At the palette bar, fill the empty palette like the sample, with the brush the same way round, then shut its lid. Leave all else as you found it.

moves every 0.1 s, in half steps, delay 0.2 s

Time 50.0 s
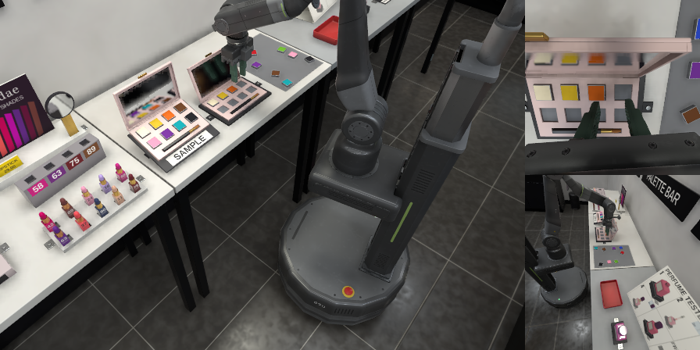C550 R487699528500600500554500584041e550591481

R579500553500468500500
R579502551502468500500
R572506546502468500500
R563510541502470500500
R549518531500474498500
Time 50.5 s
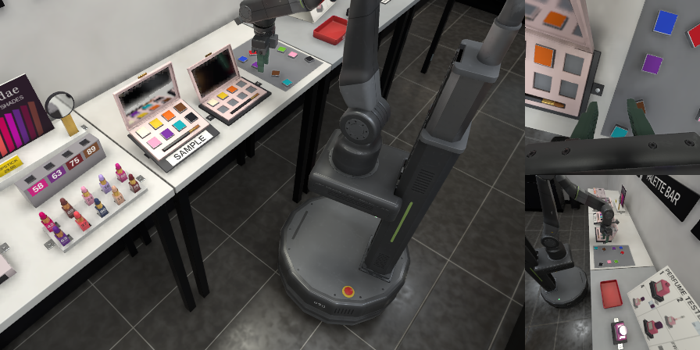C550 R507699542499600500527500596041e558589484

R536522521500482498500
R518522511500490500500
R509516505
R504508499
R500502500
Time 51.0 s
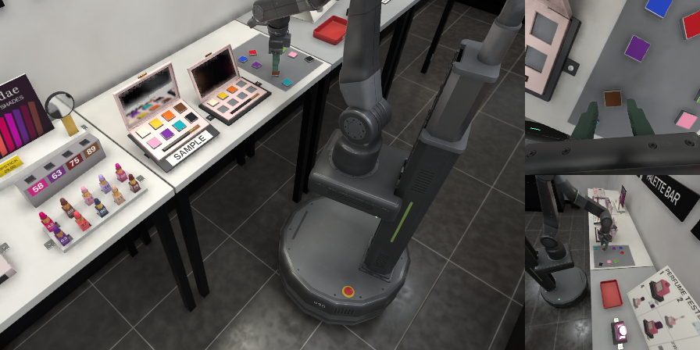C550 R515704547499600499512501599041e558590487

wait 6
R500500498
hold
hold
hold
R502508498
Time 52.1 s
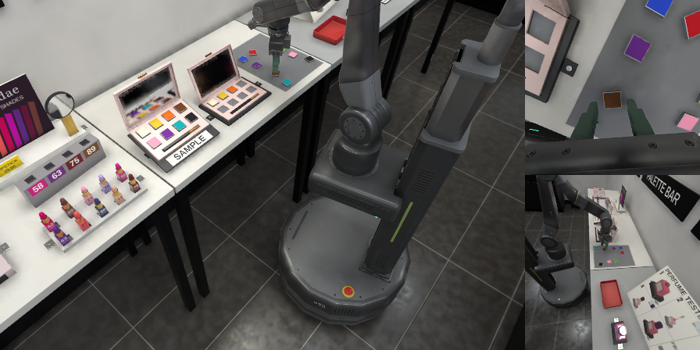C550 R515705547500600500513500599041e558590487

R502518498
R500522498
R500522500
R500518500
R502510498
R502504498502502500500
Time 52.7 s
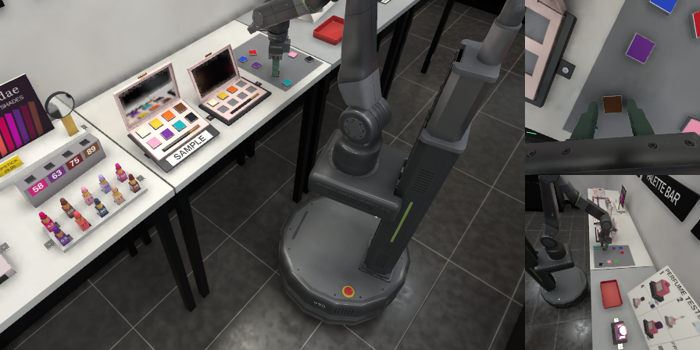C550 R515709547500600500513501599041e555591490

hold
R500498500500500500500
R500498500500500500485
R500500498500500500500
hold
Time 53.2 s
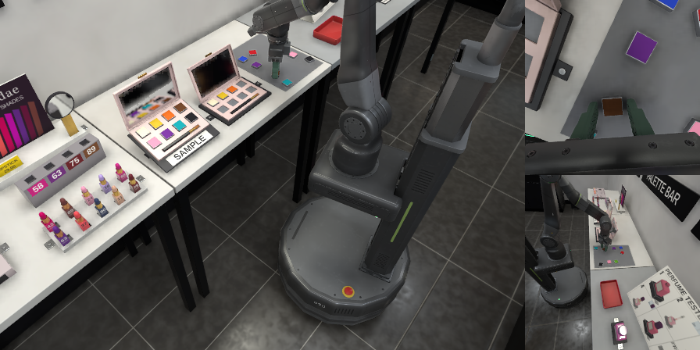C550 R515710547500600500513500599041e555591490

hold
R502498500
hold
hold
hold
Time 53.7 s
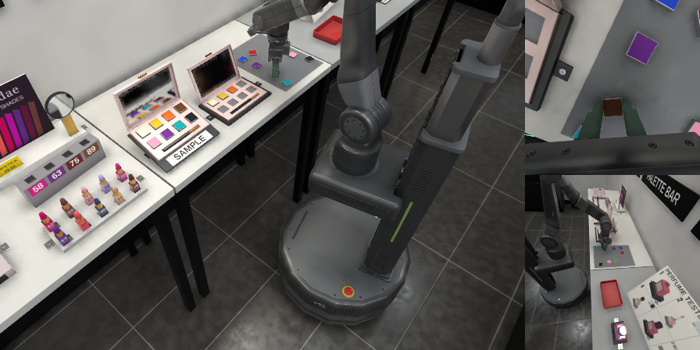C550 R515710547500600500513500599028e555591490

R500490498
R500480498
R495466497500506500500
R489456492500514500500
R469454481500522500500
R449460471500528500500
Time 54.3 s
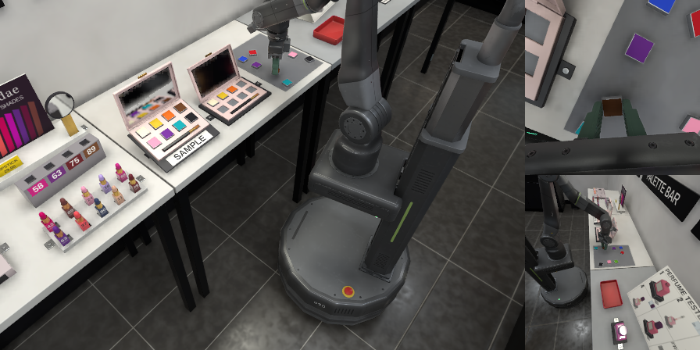C550 R514705547500600500516500599028e558590487

R436476463500530500500
R431490460500532500500
R431498460500532500500
R433502462500532500500
R440508465500532500500
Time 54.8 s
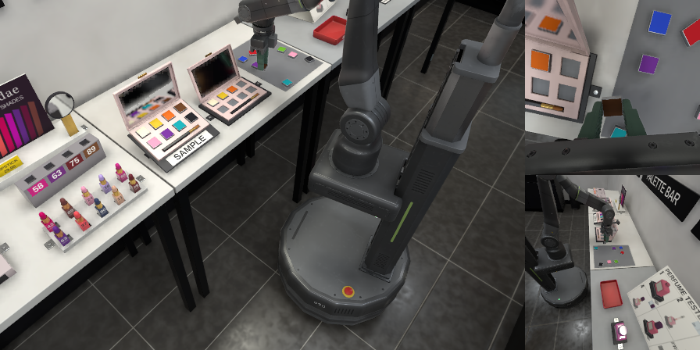C550 R499698538500600500542500591028e554590483

R451512471500530502500
R464516479498524502500
R476520486498518502500
R486518490
R495514495500502500500
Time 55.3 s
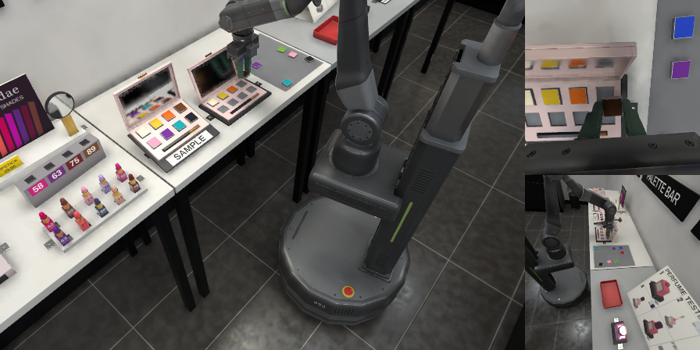C550 R486701531500600500564500577028e546592484

hold
hold
hold
hold
hold
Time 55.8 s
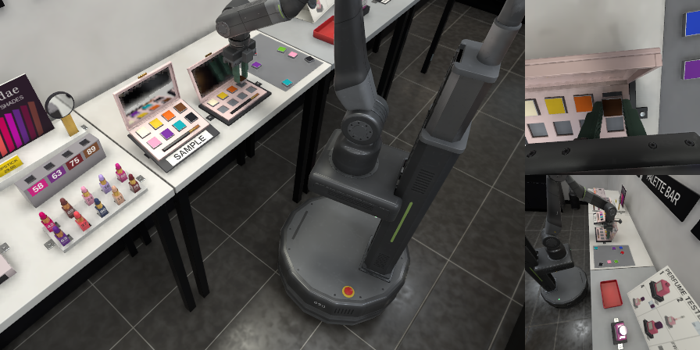C550 R484704530500600500565500576028e545593484

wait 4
R502506500
R502514500
R502514500
R502510500
hold
hold
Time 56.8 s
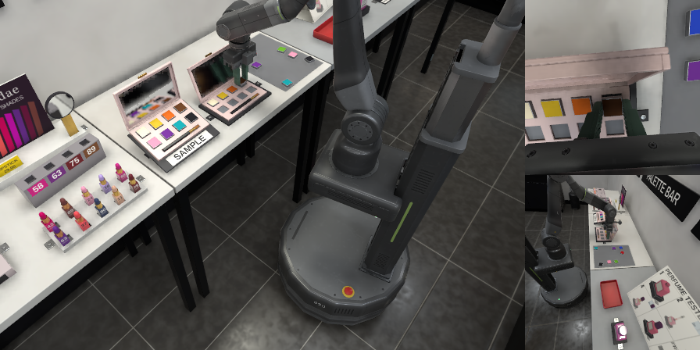C550 R485707530500600500565500576028e544593485

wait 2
R500500500
hold
R502498498
R502498498
hold
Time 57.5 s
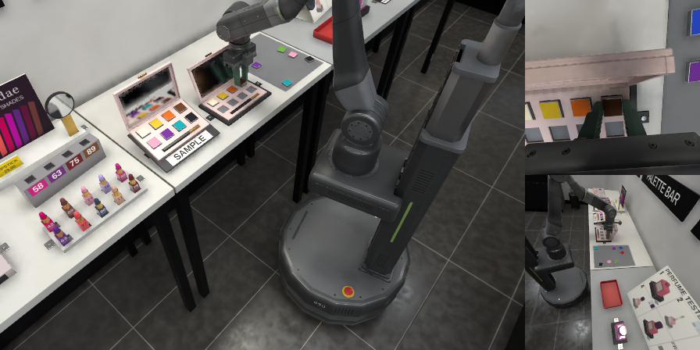C550 R484707530500600500565500576028e543593485

hold
R502504500
R504510499500500500507
hold
hold
hold
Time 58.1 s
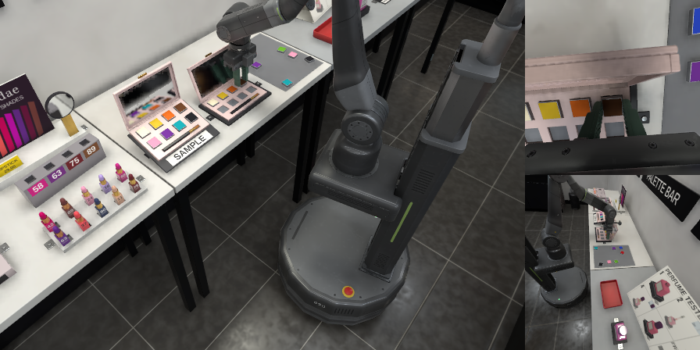C550 R485708530500600500565500576028e543593485

hold
hold
R500486500
R504472501
R519456515
R538450535500498500506
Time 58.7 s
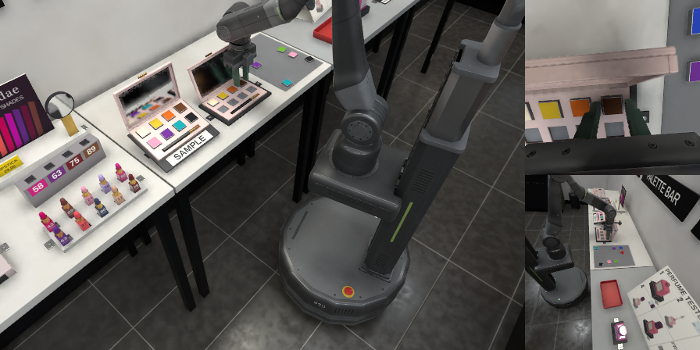C550 R485706530500600500565500576035e544593484

R557462554500496500500
R571482566500494500500
R576494571500494500500
R576498573500494500500
R576500571502494500500
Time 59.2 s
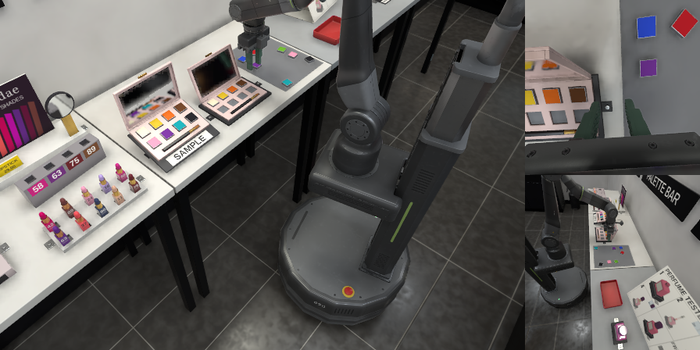C550 R498698543500600500563500578041e552591486

R576500571502494500500
R576500571502494500500
R576500573500494498500
R571504570500494498500
R566508563502494500500
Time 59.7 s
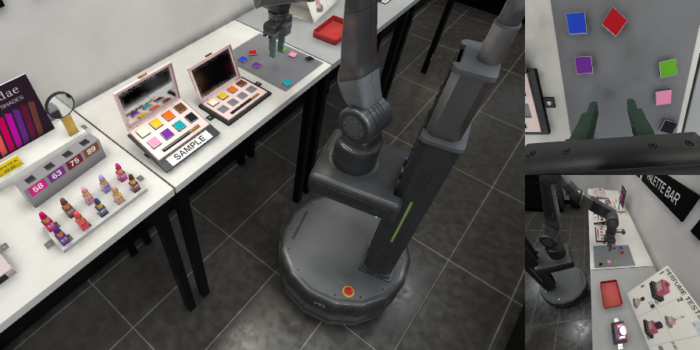C550 R520698564500600500558501581041e557591495

R554516548502494500500
R540522536
R521524521
R509520509
R504510499
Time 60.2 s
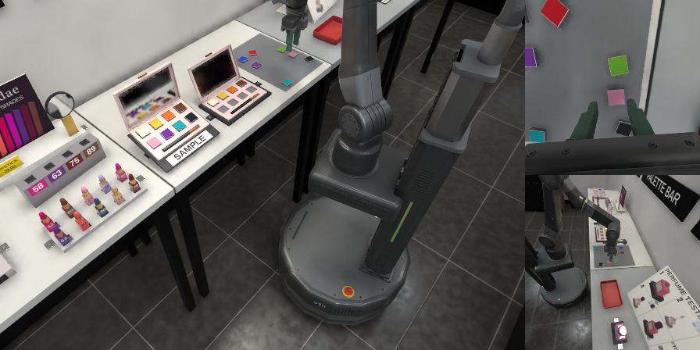C550 R532703577500600500555500584041e558594503

R502502498
hold
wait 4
R499498496
hold
hold
